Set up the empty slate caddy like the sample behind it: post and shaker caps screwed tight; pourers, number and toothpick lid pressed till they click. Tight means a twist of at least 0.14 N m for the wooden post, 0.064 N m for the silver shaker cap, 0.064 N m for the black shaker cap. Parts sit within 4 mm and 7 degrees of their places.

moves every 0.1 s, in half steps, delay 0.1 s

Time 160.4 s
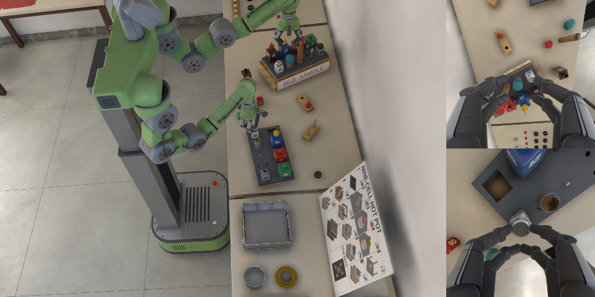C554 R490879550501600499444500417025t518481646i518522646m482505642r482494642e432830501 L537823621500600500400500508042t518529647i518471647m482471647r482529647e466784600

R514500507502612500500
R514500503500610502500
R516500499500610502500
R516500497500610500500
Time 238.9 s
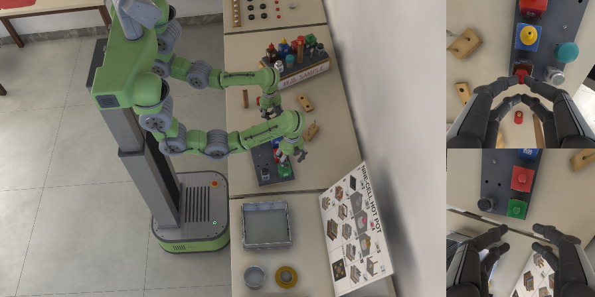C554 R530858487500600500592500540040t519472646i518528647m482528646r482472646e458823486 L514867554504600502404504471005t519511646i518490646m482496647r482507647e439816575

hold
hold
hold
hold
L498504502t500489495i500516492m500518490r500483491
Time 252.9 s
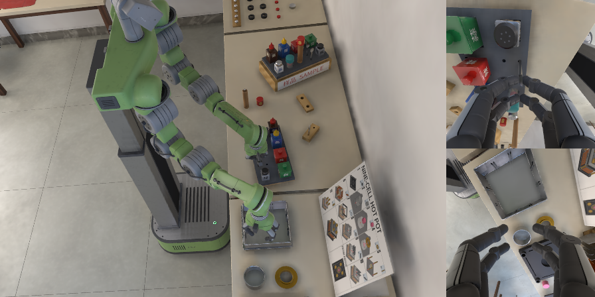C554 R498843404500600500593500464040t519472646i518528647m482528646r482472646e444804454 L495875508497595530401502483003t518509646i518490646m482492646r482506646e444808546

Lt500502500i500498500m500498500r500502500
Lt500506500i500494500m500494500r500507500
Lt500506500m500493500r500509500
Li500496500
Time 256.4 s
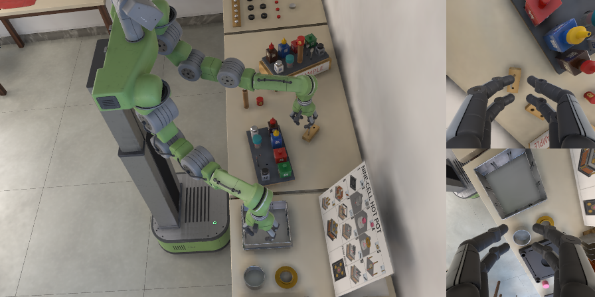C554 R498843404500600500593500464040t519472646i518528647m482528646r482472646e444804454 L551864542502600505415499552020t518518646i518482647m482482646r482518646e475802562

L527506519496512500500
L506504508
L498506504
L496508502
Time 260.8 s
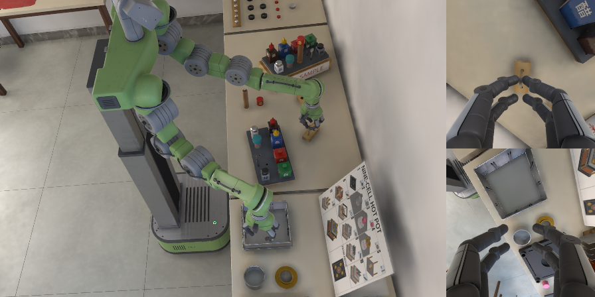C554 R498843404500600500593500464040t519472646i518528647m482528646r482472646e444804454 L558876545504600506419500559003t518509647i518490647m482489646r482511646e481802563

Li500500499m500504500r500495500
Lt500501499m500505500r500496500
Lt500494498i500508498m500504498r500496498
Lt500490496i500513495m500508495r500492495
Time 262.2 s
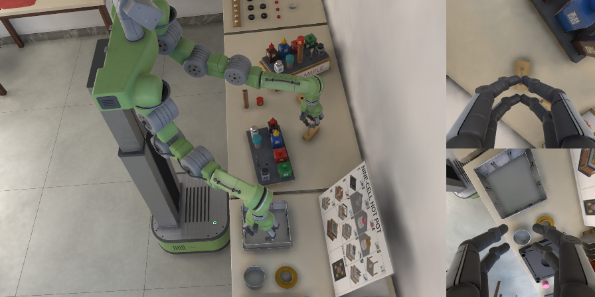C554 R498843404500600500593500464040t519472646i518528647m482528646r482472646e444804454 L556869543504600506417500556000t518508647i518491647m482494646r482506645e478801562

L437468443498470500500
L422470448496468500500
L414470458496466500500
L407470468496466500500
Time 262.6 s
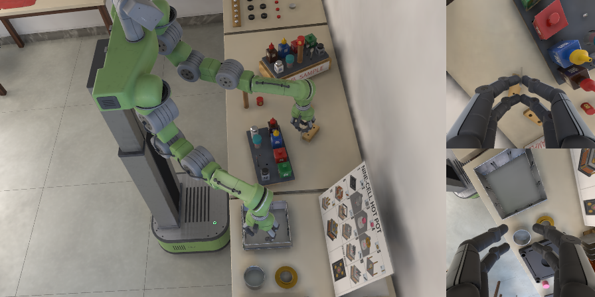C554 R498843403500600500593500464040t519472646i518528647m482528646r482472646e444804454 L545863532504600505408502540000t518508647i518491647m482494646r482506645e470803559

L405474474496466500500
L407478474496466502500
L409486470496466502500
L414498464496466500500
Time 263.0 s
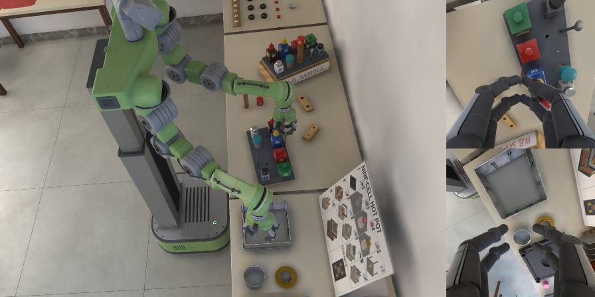C554 R497843404500600500593500464040t519472646i518528647m482528646r482472646e444804454 L525858526505600503401504516000t518508647i518491647m482494646r482506645e454805560

L422518454498468500500
L436532447498472502500
L452540450498476500500
L468538460498482500500
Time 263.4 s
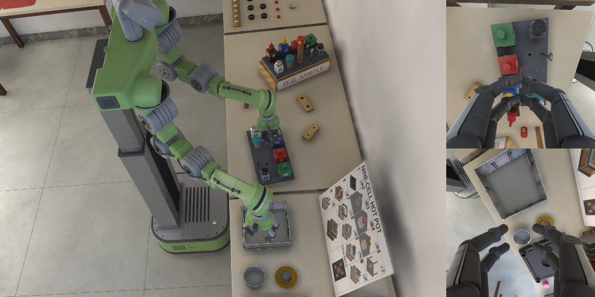C554 R497843404500600500593500464040t519472646i518528647m482528646r482472646e444804454 L509861516505600502400505492000t518508647i518491647m482494646r482506645e443806559

L481526477498490500500
L490514492498496500500
L496512500
L498512502
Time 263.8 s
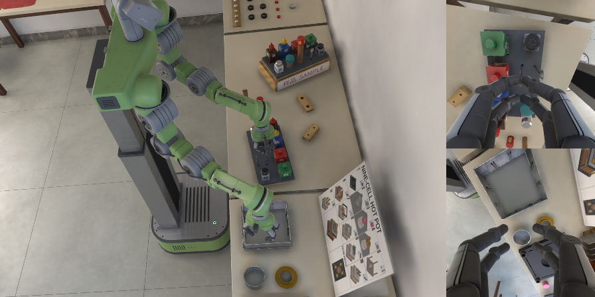C554 R498843404500600500593500464040t519472646i518528647m482528646r482472646e444804454 L505867510505600501402505483000t518508647i518491647m482494646r482506645e441809558

L498510502
L498508502
L498506502
L498504502
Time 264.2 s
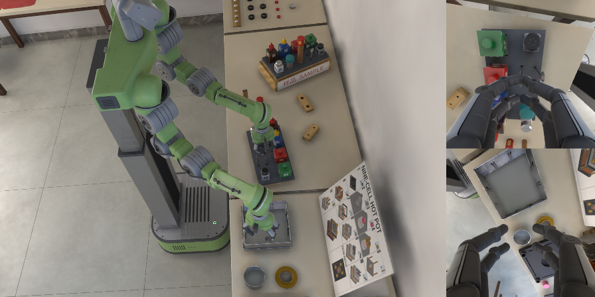C554 R498843404500600500593500464040t519472646i518528647m482528646r482472646e444804454 L505870510505600501402505483000t518508647i518491647m482494646r482506645e441810558

hold
hold
hold
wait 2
L500500500502500502500
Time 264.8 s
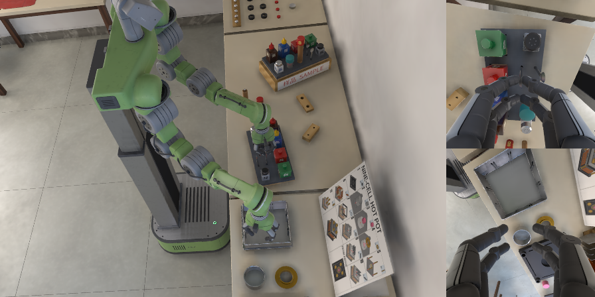C554 R497843404500600500593500464040t519472646i518528647m482528646r482472646e444804454 L505870510505600501402505483000t518508647i518491647m482494646r482506645e441810558

L502500496508500504500
L502500494508500504500
L500502496
L498506500
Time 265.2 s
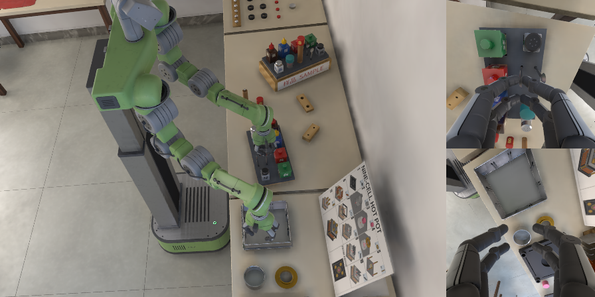C554 R498843404500600500593500464040t519472646i518528647m482528646r482472646e444804454 L505870509502600505401503483000t518508647i518491647m482494646r482506645e444808555

L498510504500500500500
L498510504
L500508502
L502508500498500498500
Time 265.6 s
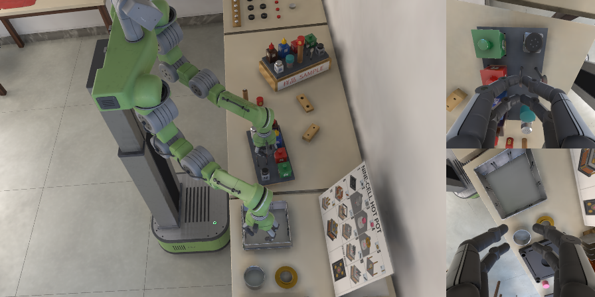C554 R497843404500600500593500464040t519472646i518528647m482528646r482472646e444804454 L505872509502600506401503483000t518508647i518491647m482494646r482506645e444809555

L504510500
L502510500498500498500
L500508502
L498508502500500498500
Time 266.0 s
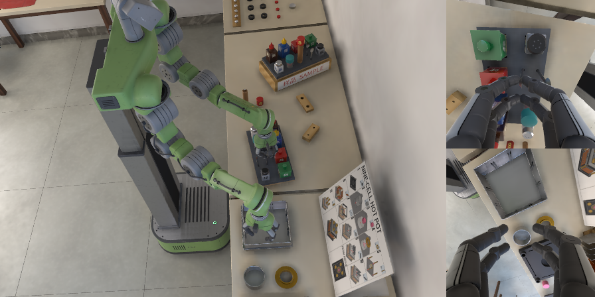C554 R498843404500600500593500464040t519472646i518528647m482528646r482472646e444804454 L506875508503600505401503483000t518508647i518491647m482494646r482506645e445810555

L498506502
hold
hold
Lt500496498i500506497m500504498r500496498
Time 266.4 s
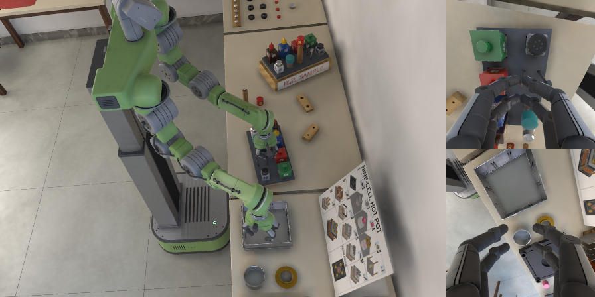C554 R497843404500600500593500464040t519472646i518528647m482528646r482472646e444804454 L506876508504600505401504483000t518507647i518491647m482494646r482506645e444811555

Lt500499500i500501500m500501500r500499500
Lt500501500i500499500m500499500r500501500
Lt500502500i500499500m500499500r500502500
Lt500502500i500498500m500498500r500502500
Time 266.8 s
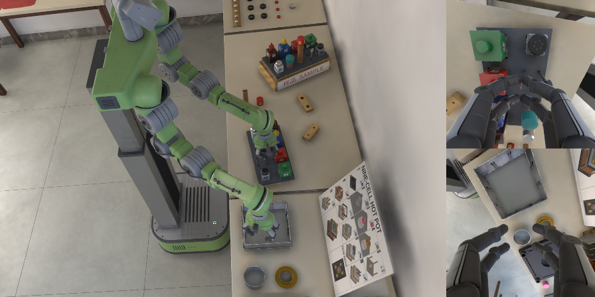C554 R498843404500600500593500464040t519472646i518528647m482528646r482472646e444804454 L506876508504600505401504483004t518509647i518489647m482492646r482507646e444811555

Lt500503500i500498500m500497500r500503500
Lt500507500i500494500m500493500r500507500
Lr500507501
Lm500494501r500506501
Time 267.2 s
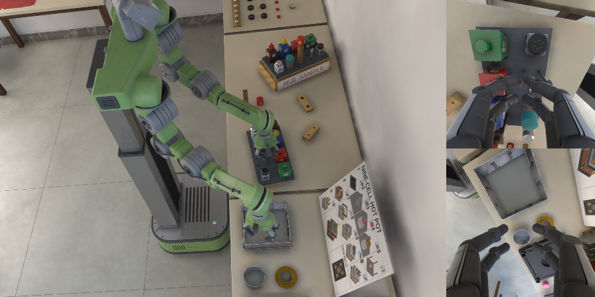C554 R498843404500600500593500464040t519472646i518528647m482528646r482472646e444804454 L506876508503600505401504483012t518514647i518486647m482488646r482511646e444811555

hold
L498496502r500502500
L496492502m500499500
L494488502
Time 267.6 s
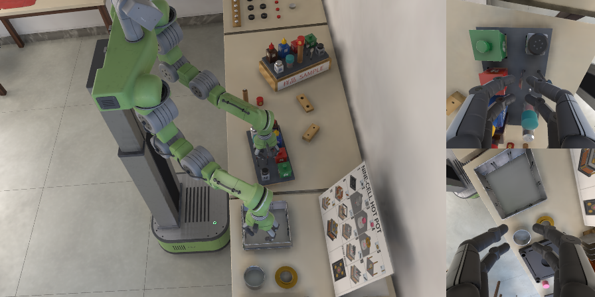C554 R498843404500600500593500464040t519472646i518528647m482528646r482472646e444804454 L506876508504600505401504483018t518517647i518483647m482484647r482516647e444811555

L496484502
L498480500
L498474502
L498476502
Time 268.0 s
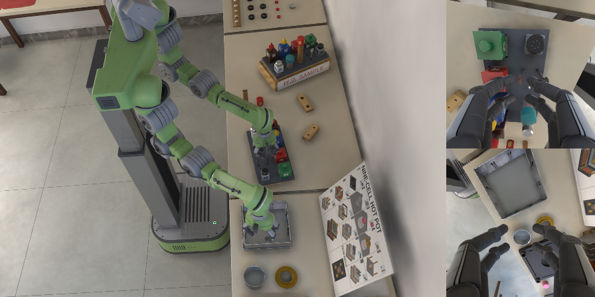C554 R497843404500600500593500464040t519472646i518528647m482528646r482472646e444804454 L506872508504600505401504483018t518517647i518483647m482484647r482516646e444809555

L498486502
hold
hold
hold
L498484502t500505500i500496500m500495500r500505500
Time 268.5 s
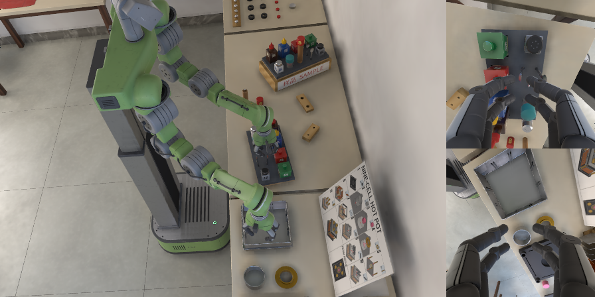C554 R498843404500600500593500464040t519472646i518528647m482528646r482472646e444804454 L506870508504600505401504483018t518517647i518483647m482484647r482516646e444808555

L498470502t500510500i500490500m500490500r500511500
L498462502m500490500
L498466504t500506500
L498478502
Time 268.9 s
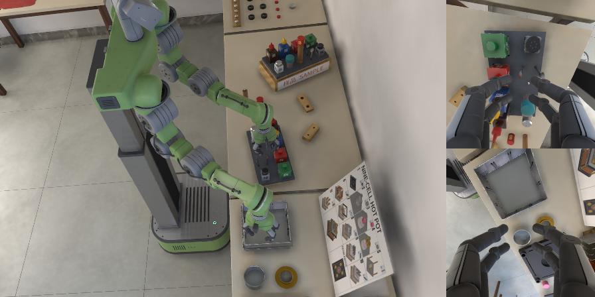C554 R498843404500600500593500464040t519472646i518528647m482528646r482472646e444804454 L506865508504600505401504483033t518525647i518476647m482476647r482524647e444806555

L498492502
hold
hold
hold
B499501500
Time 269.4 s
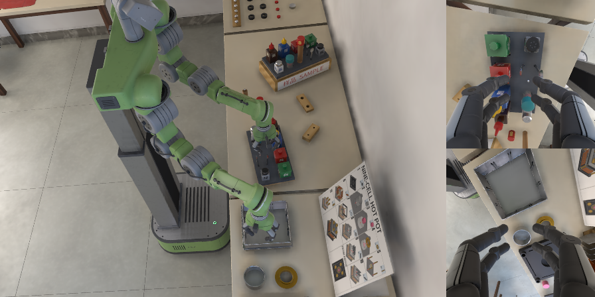C554 R498843404500600500593500464040t519472646i518528647m482528646r482472646e444804454 L506862508504600505401504483038t518527647i518473647m482473647r482527647e444804555

B493507500
B484517500
B476526500
B475527501
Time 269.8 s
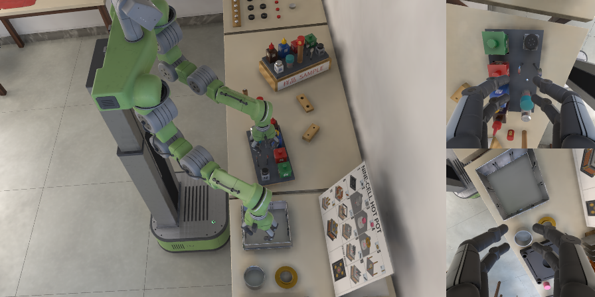C554 R496845406499600501593501464040t519472646i518528647m482528646r482472646e441804458 L504863510503600505401504483038t518527647i518473647m482473647r482527647e441804558

B481521501
hold
hold
hold
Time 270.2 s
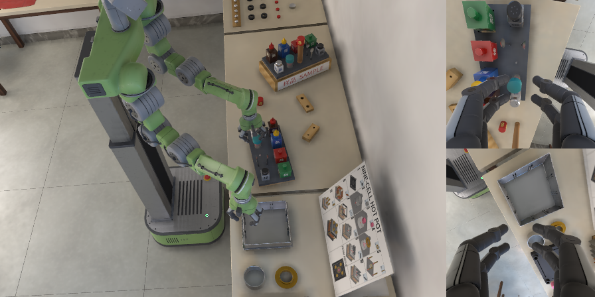C554 R484841418501600499593499464040t519472646i518528647m482528646r482472646e433804466 L492861523505600504402505483038t518527647i518473647m482473647r482527647e433804567

hold
hold
hold
hold
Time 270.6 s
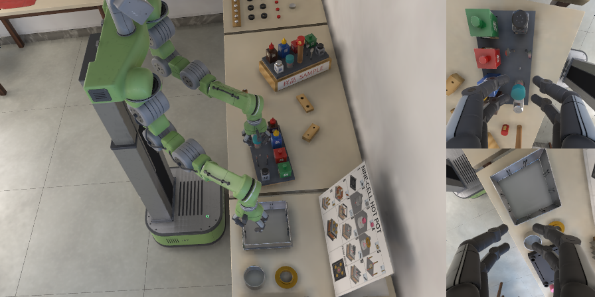C554 R489845413499600501593501464040t519472646i518528647m482528646r482472646e434804465 L497863518503600505401504483038t518527647i518473647m482473647r482527647e434804566

hold
hold
hold
L500500510500494500500
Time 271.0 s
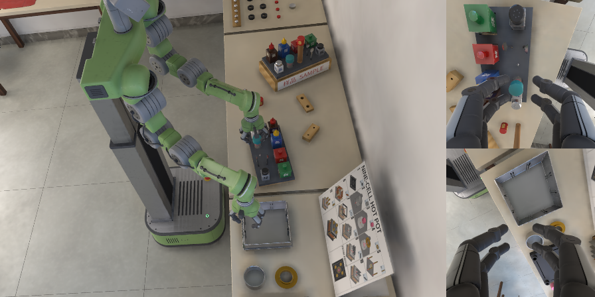C554 R486843416500600500593500464040t519472646i518528647m482528646r482472646e434804466 L495862520504600505402504483038t518527647i518473647m482473647r482527647e433804566

R496498504 L491496530500486500500e489508518
Re500500500 L483494555498474500500e481520531
L480492575498462500500
L480494593498452500500
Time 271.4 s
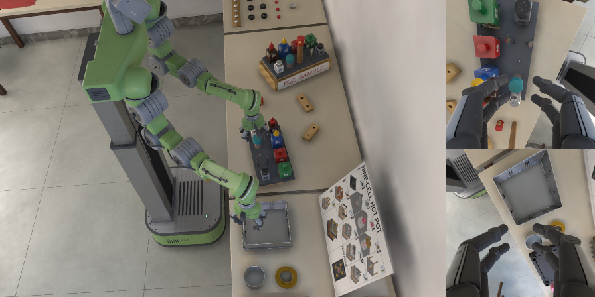C554 R487844415500600500593500464040t519472646i518528647m482528646r482472646e433804466 L494862525503600505404504473038t518527647i518473647m482473647r482527647e431806570

L479496605498444502500
L477496609498440502500
L477496611500440502500
L477496611500442502500
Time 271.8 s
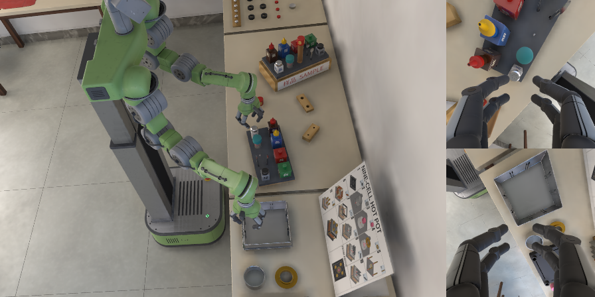C554 R487843415500600500593500464040t519472646i518528647m482528646r482472646e434804466 L489861549501600503425503434038t518527647i518473647m482473647r482527647e420812584

L475494613500442500500
L475494613500442500500
L475496613500440500500
L477496613498440500500
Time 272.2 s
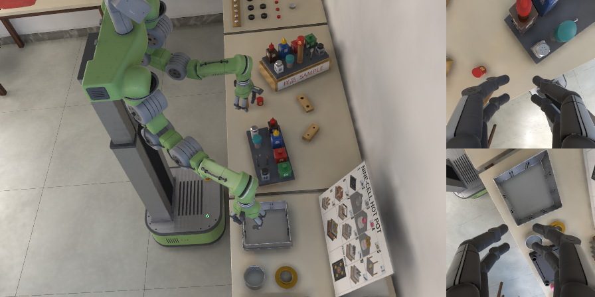C554 R487843415500600500593500464040t519472646i518528647m482528646r482472646e434804466 L485860570500600502454502411038t518527647i518473647m482473647r482527647e413815590

L477496609500442500500
L480500589500452500500
L485502565500466500500
L490504538502480500500
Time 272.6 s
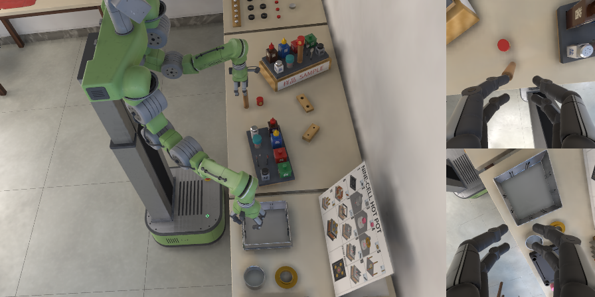C554 R487843415500600500593500464040t519472646i518528647m482528646r482472646e434804466 L481859592500600500494500400038t518527647i518473647m482473647r482527647e407817594

L495504518502492500500
L498508506
L500510502
L498508500
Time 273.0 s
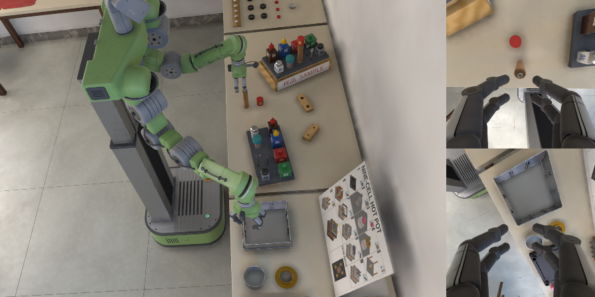C554 R487843415500600500593500464040t519472646i518528647m482528646r482472646e434804466 L480861597500600500503500400038t518527647i518473647m482473647r482527647e406818595

L498506500
hold
hold
L498500502
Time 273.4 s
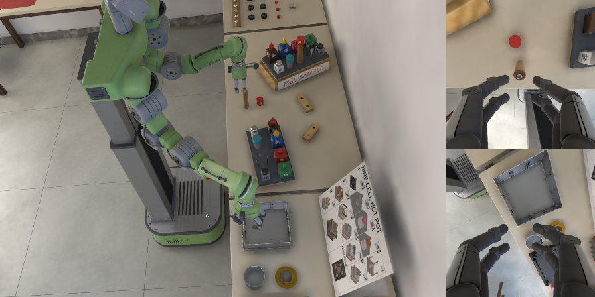C554 R487843415500600500593500464040t519472646i518528647m482528646r482472646e434804466 L480862596500600500502500400038t518527647i518473647m482473647r482527647e405819595

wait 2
L496502504
L494506506498498500500
L494520506
L498532504
L500536502
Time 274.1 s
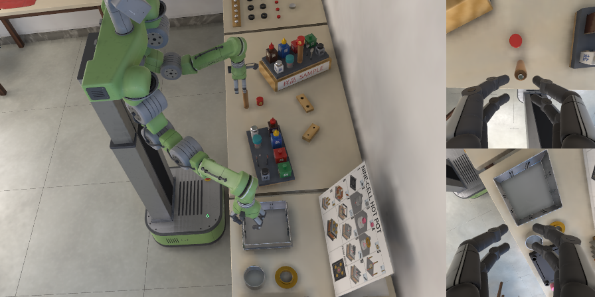C554 R487843415500600500593500464040t519472646i518528647m482528646r482472646e434804466 L479864597500600500503500400038t518527647i518473647m482473647r482527647e405820595

L498536502
L498530502
L496522502
L496512502
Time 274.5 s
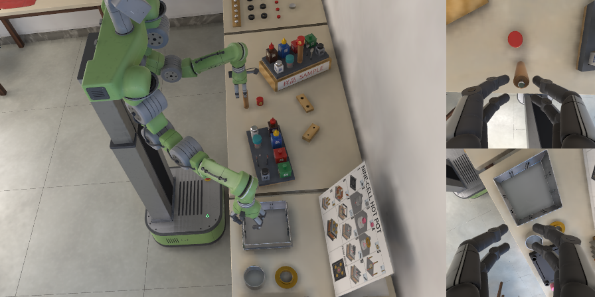C554 R487843415500600500593500464040t519472646i518528647m482528646r482472646e434804466 L480872597500600500503500400038t518527647i518473647m482473647r482527647e404823595

hold
hold
Lt500497500i500504500m500503500r500497500
Lt500491500i500510500m500508500r500492500
Lt500487500i500513500m500512500r500488500
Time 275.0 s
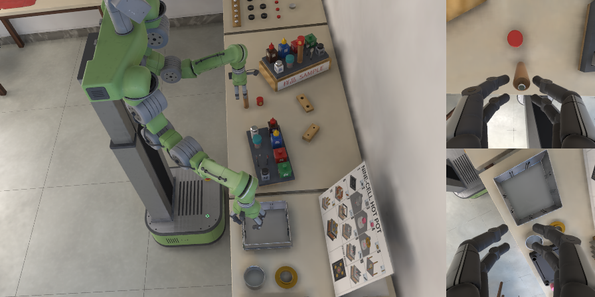C554 R487843415500600500593500464040t519472646i518528647m482528646r482472646e434804466 L479873597500600500503500400037t518527647i518474647m482473647r482527647e404824595

Lt500488500i500511500m500512500r500488500
Lt500499500i500502499m500505500r500495500
L498500500t500501499m500505500r500495500
Lt500492496i500513495m500506497r500494497
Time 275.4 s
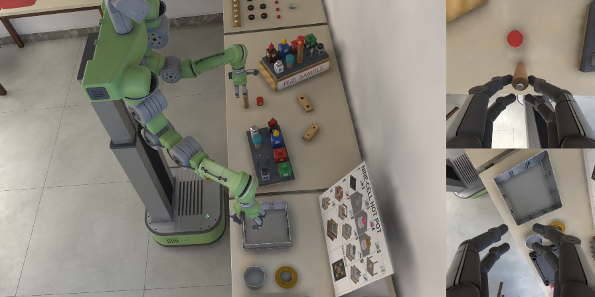C554 R487843415500600500593500464040t519472646i518528647m482528646r482472646e434804466 L480873597500600500503500400022t518518648i518480648m482485647r482515647e404824595

Lt500484495i500519493m500513494r500487494
Lt500481493i500524491m500517492r500483492
L498494502m500513494r500488494
L498490500500502500500i500525490m500509496r500491496
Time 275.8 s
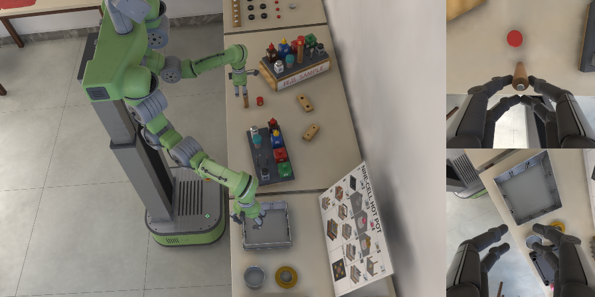C554 R487843415500600500593500464040t519472646i518528647m482528646r482472646e434804466 L480873597500600500503500400020t518517647i518481647m482494643r482506643e404824595

L502482490
L507472474500506500500
L514462447500512500500
L524456421500516500500
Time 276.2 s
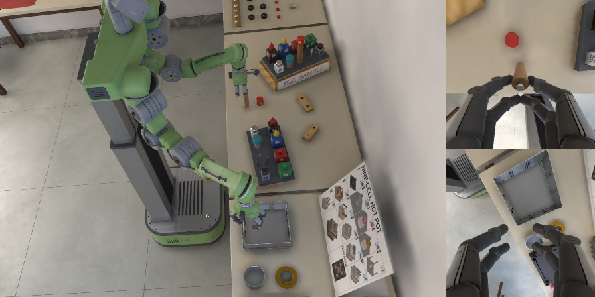C554 R487843415500600500593500464040t519472646i518528647m482528646r482472646e434804466 L481869593500600500500500400020t518517647i518481647m482494643r482506643e406821594

L530454409500518500500
L534454407498518500500
L534456409498518500500
L534456409498520500500
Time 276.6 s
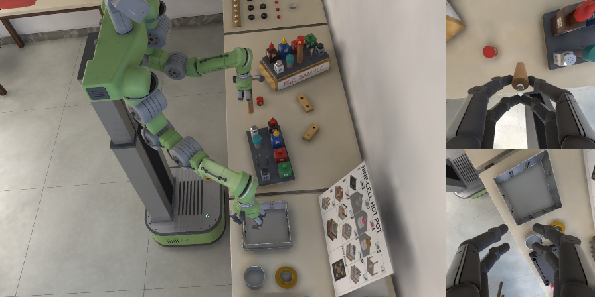C554 R487843415500600500593500464040t519472646i518528647m482528646r482472646e434804466 L488859573499600500487500401020t518517647i518481647m482494643r482506643e416814590

L532454407498520500500
L530454407498520500500
L524458405498520498500
L519464403498518498500
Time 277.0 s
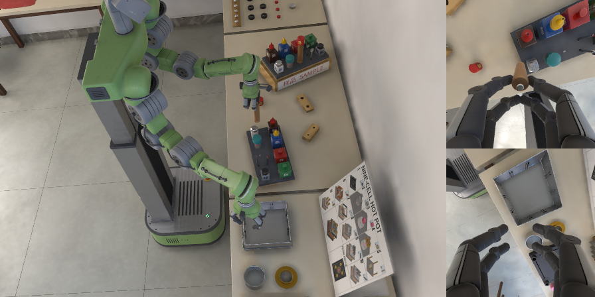C554 R487843415500600500593500464040t519472646i518528647m482528646r482472646e434804466 L494851556499600500474500403020t518517647i518481647m482494643r482506643e426809584

L510476404498518500500
L504490408498518500500
L496520418498516498500
L489546429498514498500e507514468
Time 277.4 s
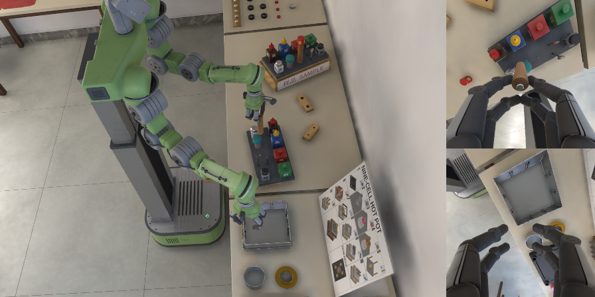C554 R487843415500600500593500464040t519472646i518528647m482528646r482472646e433804466 L497846534499600501461500408020t518517647i518481647m482494643r482506643e434803573

L487558445498512498500e501514476
L488556459498508498500
L491542478498504498500
L494526490
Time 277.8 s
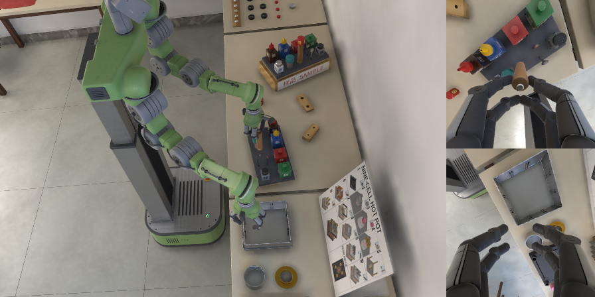C554 R487843415500600500593500464040t519472646i518528647m482528646r482472646e433804466 L495857521499600501453500412020t518517647i518481647m482494643r482506643e434806567

L498518498
L498516502
L498512504
L498508504
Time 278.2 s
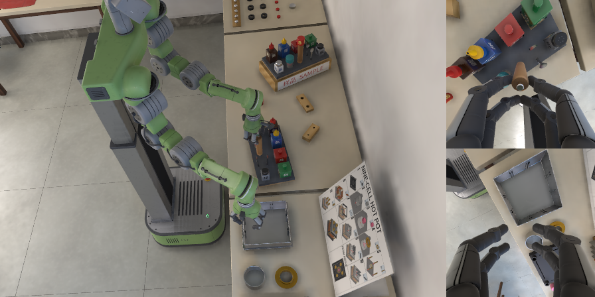C554 R487843415500600500593500464040t519472646i518528647m482528646r482472646e433804466 L494862519500600500452500412020t518517647i518481647m482494643r482506643e434809567

L498504502
L498502502
hold
hold
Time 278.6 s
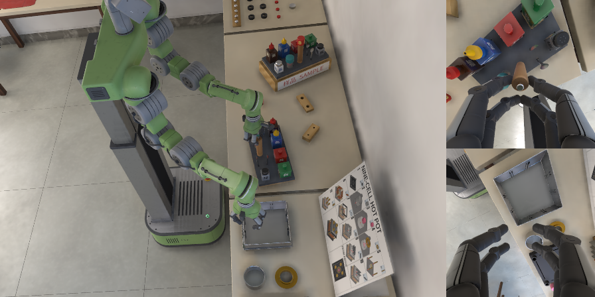C554 R487843415500600500593500464040t519472646i518528647m482528646r482472646e433804466 L494863520500600500452500412020t518517647i518481647m482494643r482506643e434809567

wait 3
L498500502
L500502504500502502500
L500504504
L498506504
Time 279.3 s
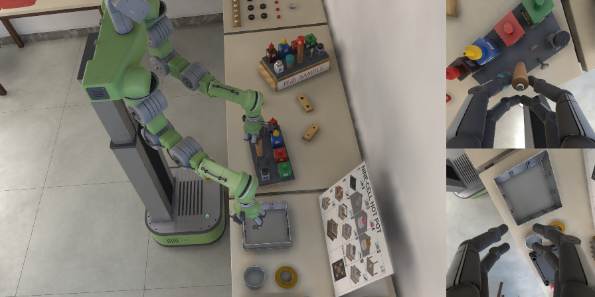C554 R487843415500600500593500464040t519472646i518528647m482528646r482472646e433804466 L495863520499600500452500412020t518517647i518481647m482494643r482506643e434809567

L498508502
L498510502
L498508502
hold
